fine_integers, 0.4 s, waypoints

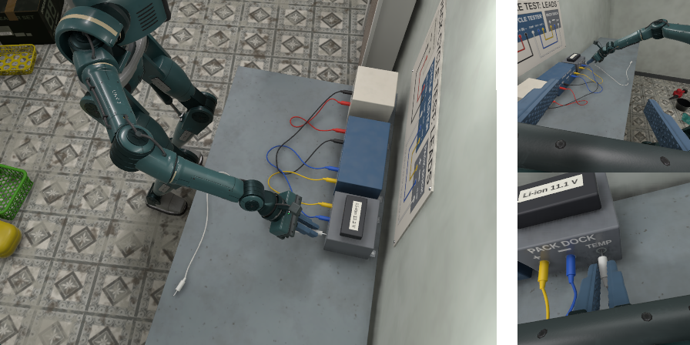R 675 -464 875, 78 0 -63, 0 -100 0, 11. L 372 218 1183, 26 -94 -22, -96 -22 -20, 110. Base. Camera 659 -950 2043, -12 47 -88, 97 23 -1
67461,-46417,87457,28346,69,13466,1056,37155,21825,118316,14934,-13943,13982,11000,0,0,0

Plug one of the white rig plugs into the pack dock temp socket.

68391,-46439,87457,28331,-95,13333,0,37174,21813,118303,14933,-13943,13974,11000,-8,-25,1
